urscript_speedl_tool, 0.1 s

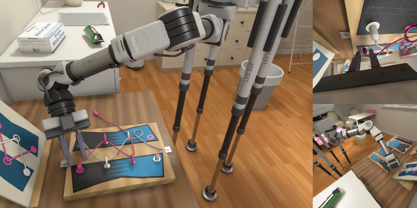R -182 457 377, 38 68 -63, 85 1 52, 26. Base. Camera 505, 4 58 82, 100 -6 0

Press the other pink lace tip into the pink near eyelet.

speedl(in_tool([-0.002, 0.028, -0.105, -0.05, 0.52, -0.08]), a=5)
rq_move(196)
set_base([0.000, 0.000, 0.00])
